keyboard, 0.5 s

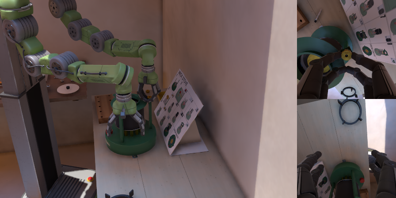R -110 785 1161, 0 100 0, -100 0 -2, 119, tips 19 -67 146, 18 68 147, -18 67 147, -18 -68 147. L -18 792 1442, 0 100 -1, 95 0 -32, 17, tips 18 16 146, 18 -17 146, -18 -5 141, -18 5 141. Base. Camera 1034, -1 48 88, 100 2 0

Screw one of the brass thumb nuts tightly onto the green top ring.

L> a6 w3 e21 x15
